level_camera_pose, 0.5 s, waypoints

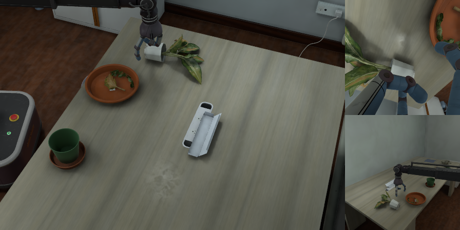R -79 1259 1428, 4 100 0, -90 4 43, 91, tips 0 27 97, 58 33 146, -58 34 147. Camera 1389, 0 76 65, 100 0 0
R480815607504600500410504543091t500500500i500500500m500500500

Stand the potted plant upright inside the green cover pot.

R495815628500600500403500525091t500501502
